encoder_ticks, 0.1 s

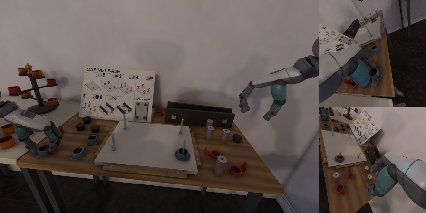R joints 101 36 -24 83 76 -101 -27, 842 -277 219, 0 0 -100, 53 85 0, 52, tips 21 22 153, 34 94 154, 9 94 154. L joints 93 101 -69 121 114 -47 -41, 527 461 24, 0 -1 -100, -64 77 0, 33, tips 21 -32 152, 34 -87 154, 9 -85 153. Torso joints 290. Camera 282 -114 436, 85 32 -43, 38 -93 5
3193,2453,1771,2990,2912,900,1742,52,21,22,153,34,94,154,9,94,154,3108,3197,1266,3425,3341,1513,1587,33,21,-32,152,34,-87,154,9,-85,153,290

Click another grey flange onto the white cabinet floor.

3193,2453,1771,2990,2911,900,1742,51,21,22,153,34,94,154,9,94,154,3108,3197,1266,3425,3340,1513,1588,18,24,-55,146,32,-73,151,9,-77,150,290
